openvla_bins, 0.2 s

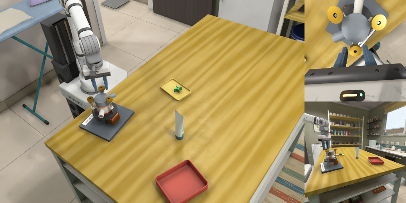R -231 -64 1310, 8 72 69, -98 17 -7, 37. Camera 1025, -7 -71 -70

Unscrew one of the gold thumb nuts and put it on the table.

128 128 128 129 137 135 99
